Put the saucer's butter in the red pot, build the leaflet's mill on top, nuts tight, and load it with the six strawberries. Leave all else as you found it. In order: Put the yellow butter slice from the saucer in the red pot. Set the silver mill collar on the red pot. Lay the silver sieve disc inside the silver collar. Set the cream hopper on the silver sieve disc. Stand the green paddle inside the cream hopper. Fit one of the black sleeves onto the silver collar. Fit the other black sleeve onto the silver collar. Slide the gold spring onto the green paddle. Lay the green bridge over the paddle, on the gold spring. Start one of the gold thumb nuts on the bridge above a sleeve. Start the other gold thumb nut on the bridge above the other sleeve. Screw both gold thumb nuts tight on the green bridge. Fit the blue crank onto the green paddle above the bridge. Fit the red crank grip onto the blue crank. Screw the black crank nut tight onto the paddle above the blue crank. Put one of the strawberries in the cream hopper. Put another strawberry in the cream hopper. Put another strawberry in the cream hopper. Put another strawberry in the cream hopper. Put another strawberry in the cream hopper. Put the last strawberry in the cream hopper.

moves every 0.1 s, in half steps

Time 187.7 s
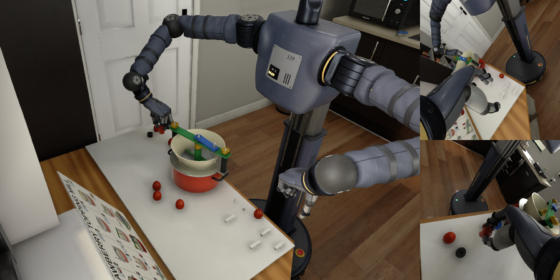C537 R461684521500600500599500485019t515528624i524562626m506561625r490540562l479540555e468602582 L562646383500600500520500402056t515488624i524418625m507418625r490460566l479461559e638588381

R518400478500518500500r500500497l500500498e508464527
R526400466502520499500r500500497l500500498
R534406455502520499500
R542416444499522498500r500501498l500501498
R547426436499522498500
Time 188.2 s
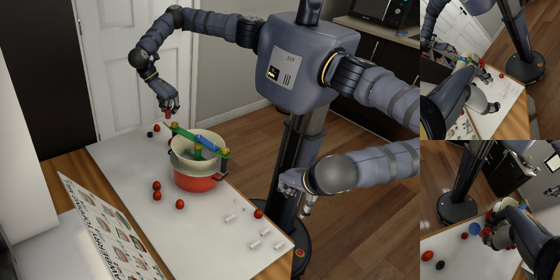C537 R470659510500600500594500467019t515527624i524562625m506561625r490540558l479540553e470594587 L563646383500600500520500402056t515488624i524418625m507418625r490460566l479461559e638589381

R552436429500522500500
R557446424500520500500r500501499l500501499e485478468 Le500502500
R560456421499520498500e482478458
R561462418499520498500e481478451
R562468415500520500500r499501499 Le498492501
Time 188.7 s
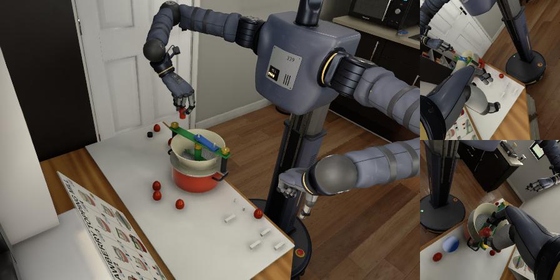C537 R486646488500600501586500449019t515527624i524562625m506561625r490541557l478542551e466589577 L563646383500600500520500402056t515488624i524418625m507418625r490460566l479461559e638589381

R563474414500518500500
R565480414497518499500
R565486414497518499500
R566490411498516501500e490476409
R563494414500516500500e495474407
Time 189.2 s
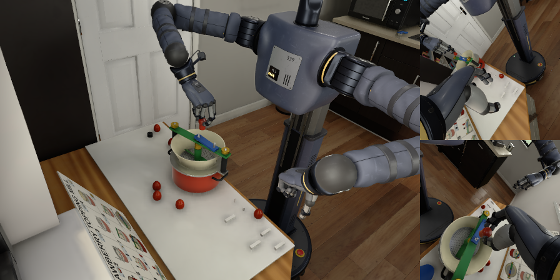C537 R504641465500600501577501437019t515527624i524562625m506561625r490542556l478542551e461583555 L562646383500600500520500402056t515488624i524418625m507418625r490460566l479461559e638588381

R555500425500516500500e502478415
R545506441498512501500e505486431
R527514463497508499500e504492458
R510518484497506499500e502500481
R503512496
